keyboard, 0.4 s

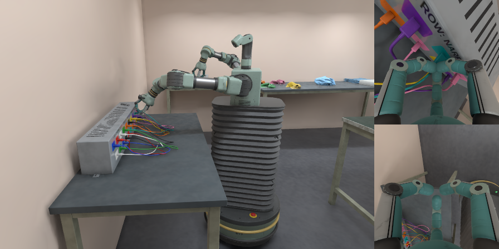R 78 219 1997, -31 93 21, 77 38 -52, 13, tips 0 -14 132, 12 7 132, -13 8 133. L -326 377 1488, -63 77 4, -77 -64 6, 0, tips 0 6 132, 7 -4 131, -6 -2 133. Base. Camera 487, 0 30 95, 100 2 0

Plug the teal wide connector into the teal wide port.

R> x1 L> d6 f1 w1 z11 thumb 0 3 4 index 4 -2 6 middle -3 -2 6
